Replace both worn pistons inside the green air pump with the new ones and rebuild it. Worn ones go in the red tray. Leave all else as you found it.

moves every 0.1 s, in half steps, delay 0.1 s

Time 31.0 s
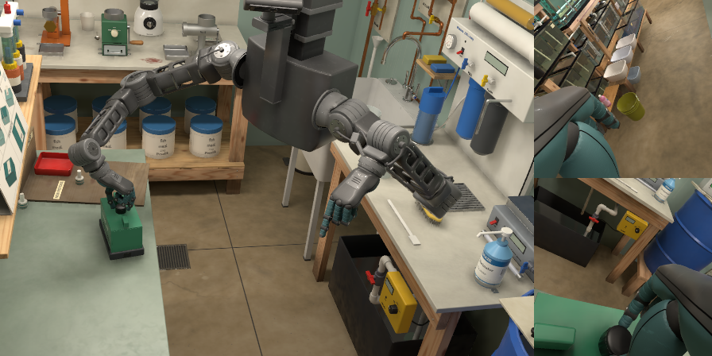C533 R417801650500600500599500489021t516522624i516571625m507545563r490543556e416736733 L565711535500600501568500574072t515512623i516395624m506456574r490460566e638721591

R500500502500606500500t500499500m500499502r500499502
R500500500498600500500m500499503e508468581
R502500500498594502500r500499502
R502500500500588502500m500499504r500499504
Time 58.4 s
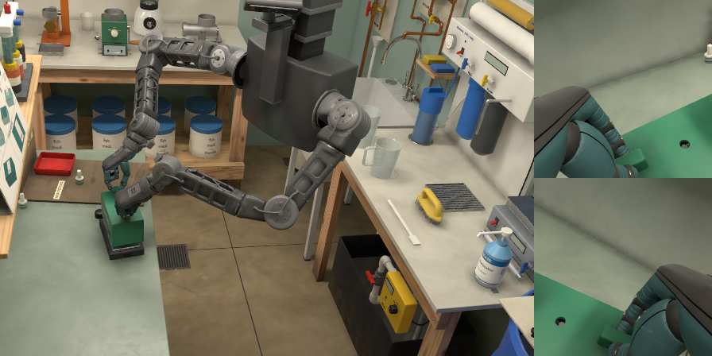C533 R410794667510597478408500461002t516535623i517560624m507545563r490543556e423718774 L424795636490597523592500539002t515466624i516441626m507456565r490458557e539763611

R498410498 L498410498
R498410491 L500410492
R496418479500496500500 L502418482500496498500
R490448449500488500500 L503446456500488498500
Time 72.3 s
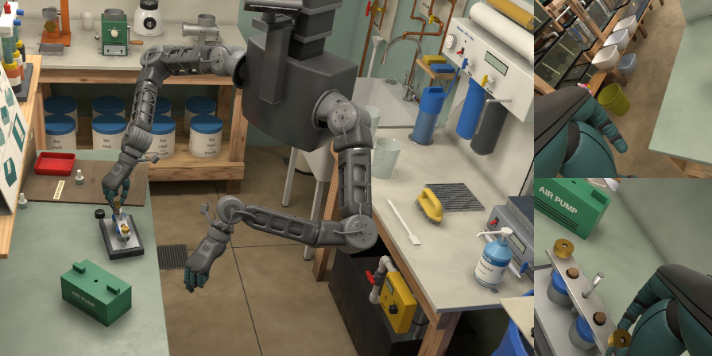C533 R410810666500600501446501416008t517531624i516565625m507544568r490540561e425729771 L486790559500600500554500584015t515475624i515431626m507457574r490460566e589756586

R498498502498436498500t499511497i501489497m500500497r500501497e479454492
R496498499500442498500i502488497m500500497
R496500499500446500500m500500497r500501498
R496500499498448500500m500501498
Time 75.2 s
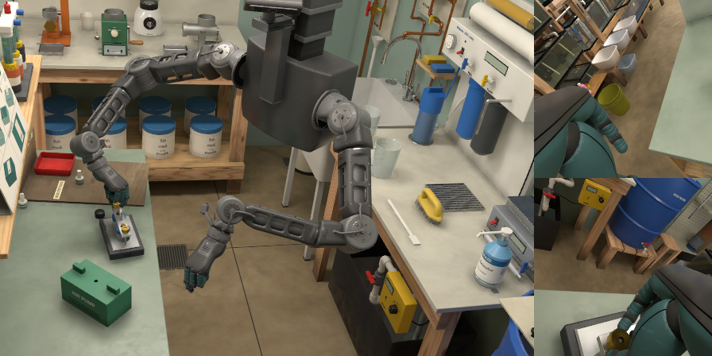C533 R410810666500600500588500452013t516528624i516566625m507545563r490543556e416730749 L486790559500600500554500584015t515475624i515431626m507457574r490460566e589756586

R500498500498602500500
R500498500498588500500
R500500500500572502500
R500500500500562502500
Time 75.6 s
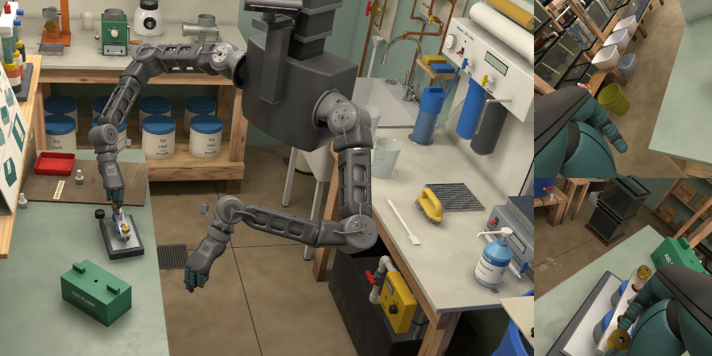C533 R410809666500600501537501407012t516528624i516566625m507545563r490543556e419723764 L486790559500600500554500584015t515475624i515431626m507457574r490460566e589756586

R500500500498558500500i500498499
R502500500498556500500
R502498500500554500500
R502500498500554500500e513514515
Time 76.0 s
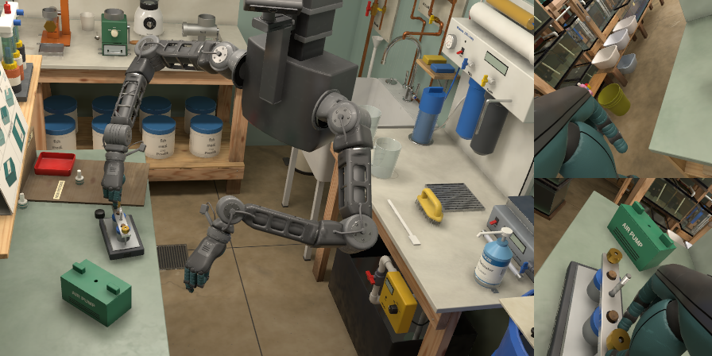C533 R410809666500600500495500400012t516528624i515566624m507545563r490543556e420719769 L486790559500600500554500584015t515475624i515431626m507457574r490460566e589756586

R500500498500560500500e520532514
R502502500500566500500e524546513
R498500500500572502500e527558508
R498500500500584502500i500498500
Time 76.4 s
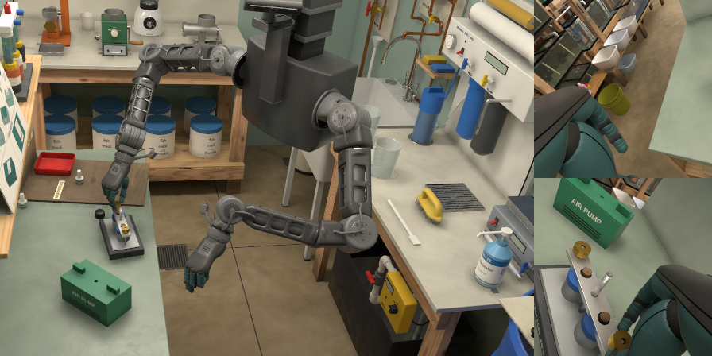C533 R410810666501600500452501412012t516528624i516565624m507545563r490543556e424725772 L486790559500600500554500584015t515475624i515431626m507457574r490460566e589756586

R498498502500598502500
R498500500500604502500
R500500500502602502500
R502500498502570502500
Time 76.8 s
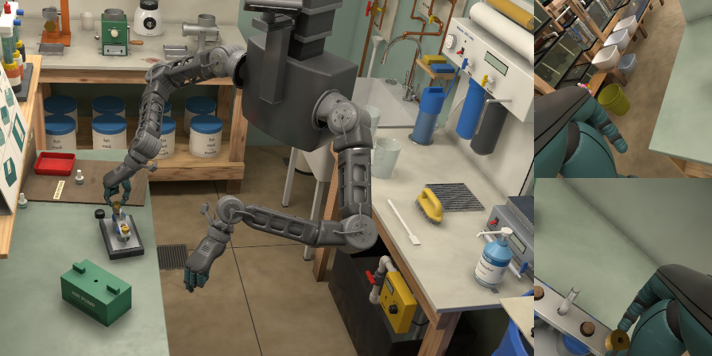C533 R410809666501600499406500466012t516528624i515565625m507545563r490543556e430742768 L486790559500600500554500584015t515475624i515431626m507457574r490460566e589756586

R502500498502530500500
Ri501498500
hold
Ri501498500
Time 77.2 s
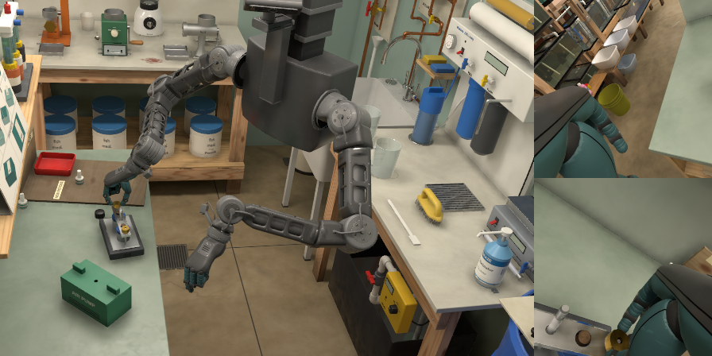C533 R410809666500600500401500488012t516528624i516565625m507545563r490543556e434752761 L486790559500600500554500584015t515475624i515431626m507457574r490460566e589756586

hold
hold
R502502498
Ri500497499
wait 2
R502502498500498500500t498504500i499501500m500499512r500497510
R502500498500496500500i499502500
R502500500500496500500t499504500
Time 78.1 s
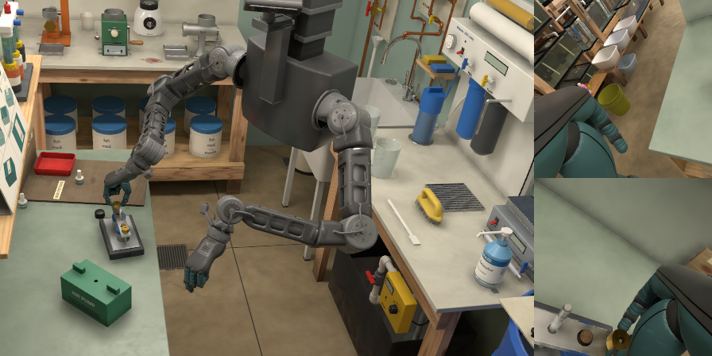C533 R410809666500600500401500486010t516530624i515567625m507543569r490540561e434752761 L486790559500600500554500584015t515475624i515431626m507457574r490460566e589756586

R500500502500490500500t500501499i500496499m499500502
R498500502500454500500t501506498i502490498m500500498r500501499
R498500500500416500500t501509497i502487497m500500497r500500497e467414552
R500500502500398498500t501511497m500500497r500500497
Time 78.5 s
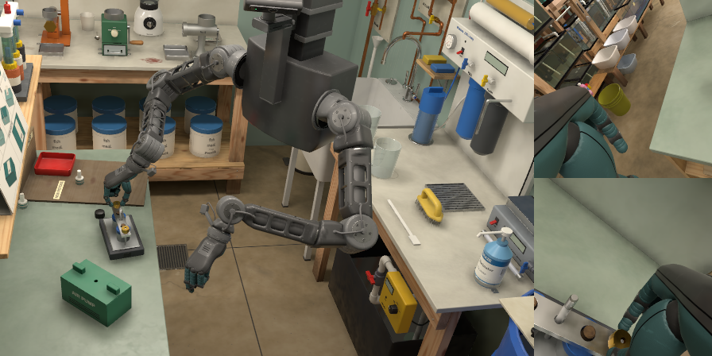C533 R410810665500600500407500463008t516531624i516565625m506543573r490540565e432748764 L486790559500600500554500584015t515475624i515431626m507457574r490460566e589756586

R500500502500398498500t499512496i501489497m500500497r500500497
R500500502498410498500m500500497r500500497
R498498502498422498500m500500497e476438505
R498498502498430500500i502489497m500500497r500501497e476448495
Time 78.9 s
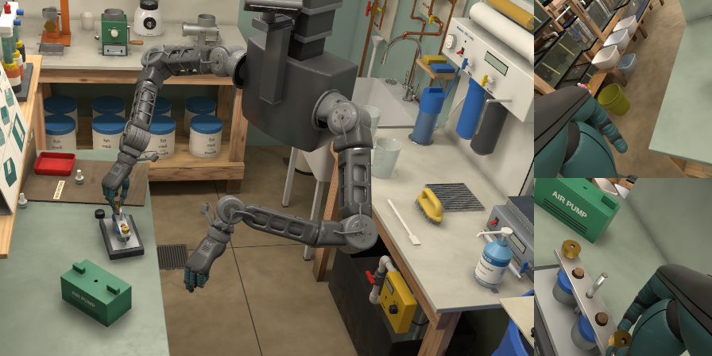C533 R410810666500600501452501412007t517532623i515564624m507544569r490540561e426729772 L486790559500600500554500584015t515475624i515431626m507457574r490460566e589756586

R496500501498438500500e478460487
R496500501500444500500t499512497m500500497r500501497
R496498501500446500500
R496500499500444500500
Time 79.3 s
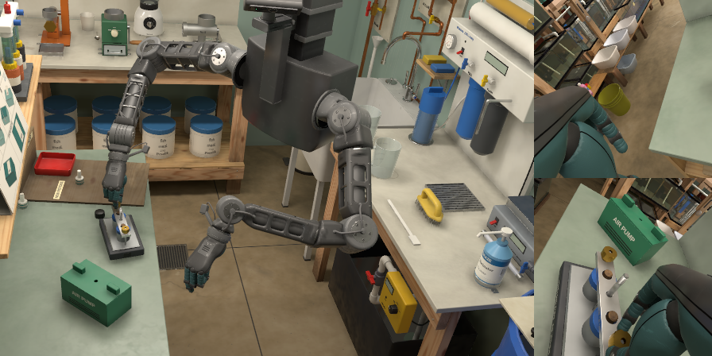C533 R410810666500600501495501400007t517531624i516564624m507544565r490541558e422721770 L486790559500600500554500584015t515475624i515431626m507457574r490460566e589756586

R496500499500440498500m500501498r500501499
R496500499500436498500e489516473
R496500497498432500500
R496500497500420500500
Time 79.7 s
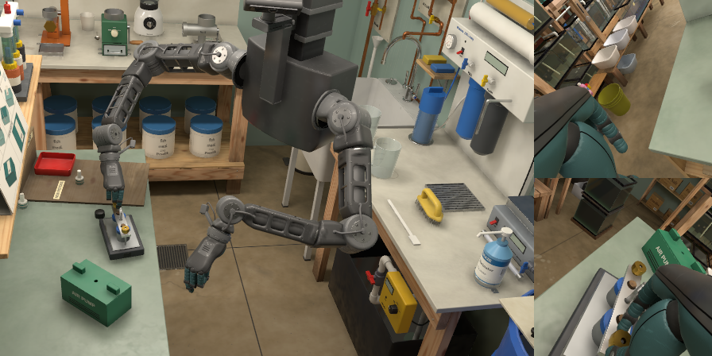C533 R410809666500600501539501408008t517532624i516564625m507545563r490542556e420723766 L486790559500600500554500584015t515475624i515431626m507457574r490460566e589756586

R496500497500404500500
R496500497500396498500
R499500496500394498500
R499500496500394498500e484524409
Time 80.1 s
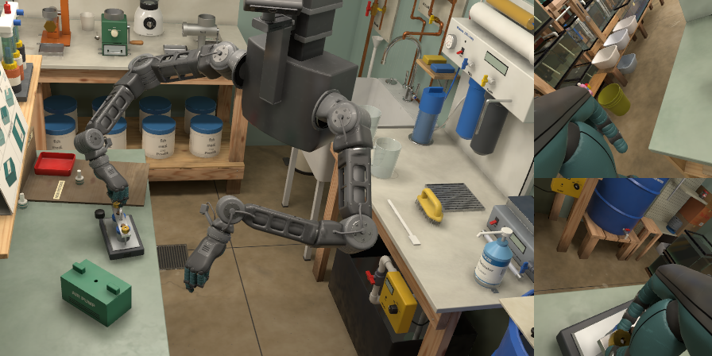C533 R410809666500600500589500455007t518532624i516564625m507545563r490542556e418731754 L486790559500600500554500584015t515475624i515431626m507457574r490460566e589756586

R501500496500394498500t497512496r500501499
R501500496500394500500
R501500496500398500500
R503498496502432498500
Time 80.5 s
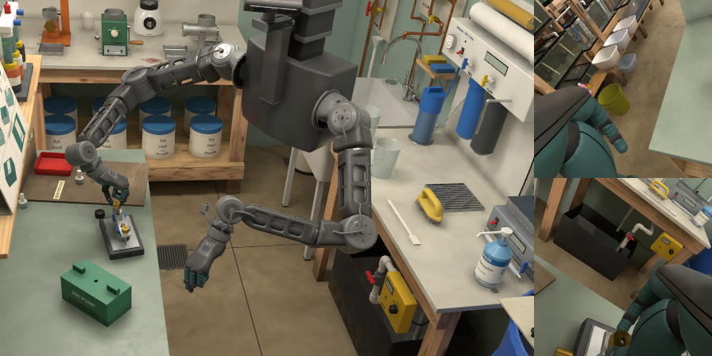C533 R409809666500600499596500530008t517532624i516564625m507545563r490543555e415735737 L486790559500600500554500584015t515475624i515431626m507457574r490460566e589756586

R503498496502472498500
hold
hold
R503500496500502500500t498510497i501491498
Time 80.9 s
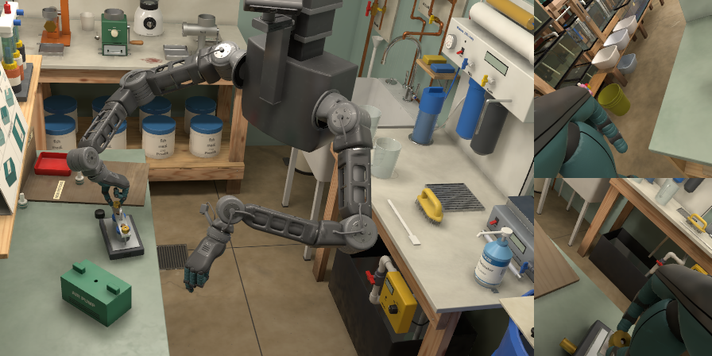C533 R409809666500600500587500549008t517531624i516564625m507545563r490543555e415736731 L486790559500600500554500584015t515475624i515431626m507457574r490460566e589756586

R503500496500510500500t499504499i500497499
R503500496500544500500t500499500i500501500e501494525
R505500497500582502500t500498500i500502500
R503500496500602502500i500501500
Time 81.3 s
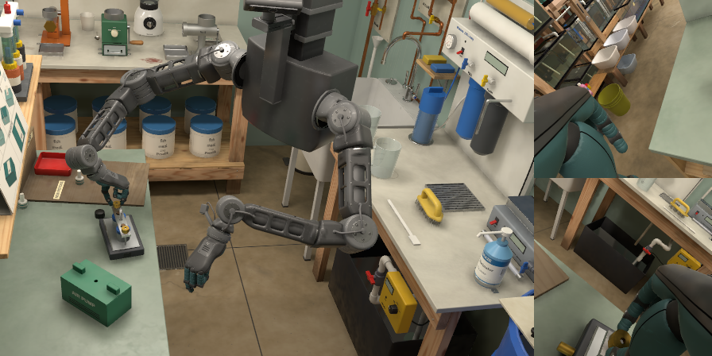C533 R409809666500600500596500528010t517530624i516565625m507545563r490543555e415735733 L486790559500600500554500584015t515475624i515431626m507457574r490460566e589756586

R500500498500606500500
R500500500498606500500i500498500
R502500502498606500500e512466588
R502500502498604500500
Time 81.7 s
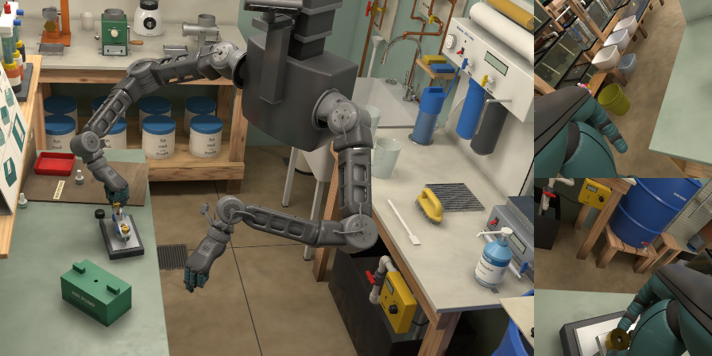C533 R410809666499600500588501452012t516528624i516566625m507545563r490543555e417733750 L486790559500600500554500584015t515475624i515431626m507457574r490460566e589756586

R500498500500602500500
R500498500498588500500
R500500500498572502500i500498499
R502500500500564502500
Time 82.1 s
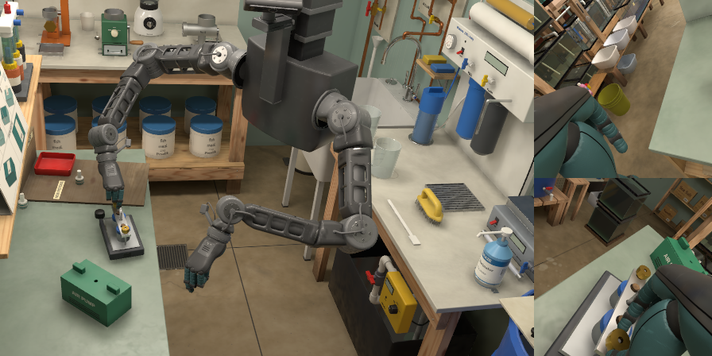C533 R409809666500600500537500407012t516528624i516565625m507545563r490543555e420724764 L486790559500600500554500584015t515475624i515431626m507457574r490460566e589756586

R502500500500562500500
R500500500498558500500
R500500500500556500500e511506515
R502500498500556500500t501501500e517522516
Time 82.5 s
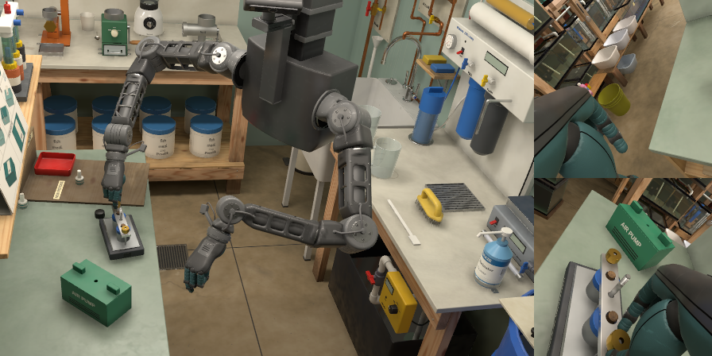C533 R410809666500600500494500400011t516528624i515565624m507545563r490543555e421720769 L486790559500600500554500584015t515475624i515431626m507457574r490460566e589756586

R502500498500562500500e521536515
R500500500500568502500i501498500e524546511
R498500500500574502500
R496498499500586502500
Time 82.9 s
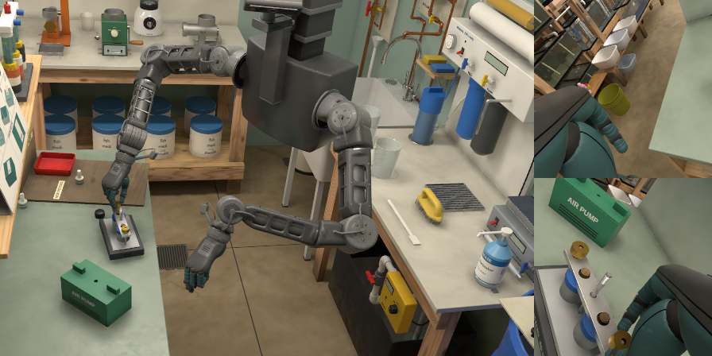C533 R410809666500600500449501414011t517529624i516565625m507545563r490543555e425727772 L486790559500600500554500584015t515475624i515431626m507457574r490460566e589756586

R496498501500598502500
R500500502500604502500
R500500500500600502500
R502500498502564500500t500501500
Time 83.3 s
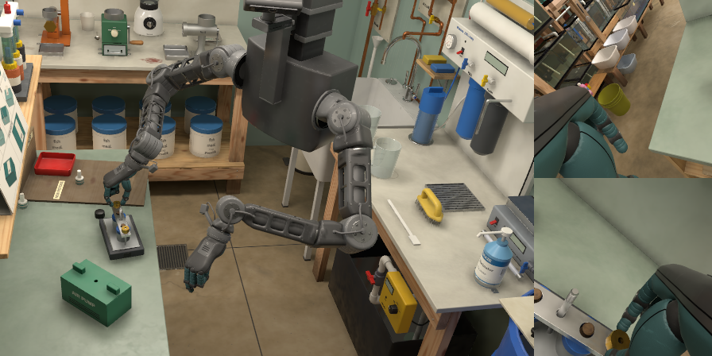C533 R410809666500600499405500469011t517528624i516565625m507545563r490543555e432744767 L486790559500600500554500584015t515475624i515431626m507457574r490460566e589756586

Ri499497499
hold
hold
hold
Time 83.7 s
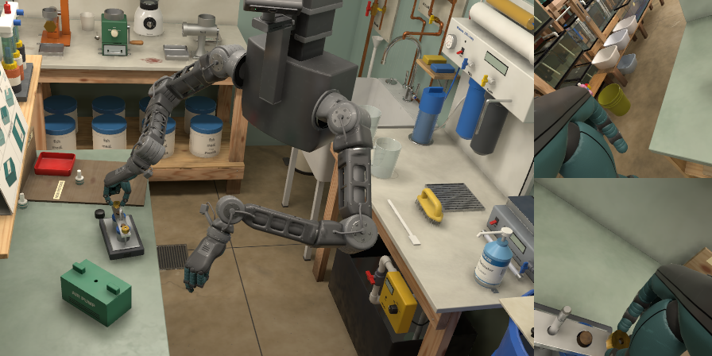C533 R410809666500600500401500487011t517529624i515565625m507545563r490543555e435753761 L486790559500600500554500584015t515475624i515431626m507457574r490460566e589756586

R502502502500498500500t498504500i500501500m499499511r500497511
R502502502500496500500t498504499i500497499r500497510
R502502502500494500500t499509498i501491498m500500506r500499506
R500502500500488500500t500512496i502486496m500500497r500500497
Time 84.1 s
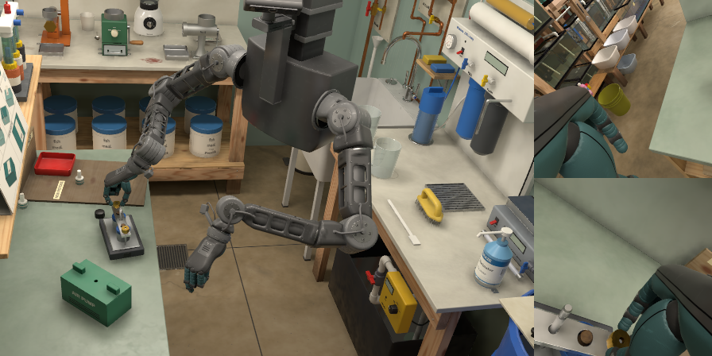C533 R410809666500600500401500486009t517531624i515566625m506543572r490540564e435753761 L486790559500600500554500584015t515475624i515431626m507457574r490460566e589756586

R500502500502454498500m500500497r500500497
R500502502502416498500m500500497r500500497
R500502502500398498500m500500497r500501497e460394553
R500502502498396498500t499512497i501489497
